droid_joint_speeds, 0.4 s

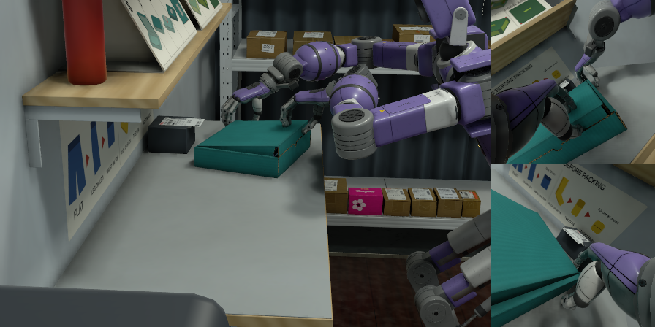R joints 118 53 -87 92 -117 39 -151, 676 -194 40, 24 10 -97, 90 35 26, 54, tips 15 11 124, 21 79 125, 4 82 125, -13 83 121. L joints 110 22 -80 126 22 -92 77, 509 -65 82, 36 -11 -93, -89 27 -37, 33, tips 16 -25 124, 21 -73 125, 4 -74 125, -12 -75 122. Torso joints 277. Base. Camera 514 1906 655, 6 -94 -33, -100 -7 1

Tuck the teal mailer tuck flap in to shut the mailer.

[0.00, 0.00, 0.00, 0.00, 0.00, 0.00, 0.00, 0.44, 0.000, 0.000, 0.000, -0.001, 0.006, 0.001, 0.000, 0.000, 0.000, 0.000, 0.000, 0.000, -0.02, 0.00, 0.02, 0.02, 0.10, -0.04, -0.01, 0.68, -0.003, 0.014, 0.002, 0.000, -0.003, 0.000, 0.000, 0.002, -0.001, 0.000, 0.000, 0.000, 0.000, 0.000, 0.000, 0.000]
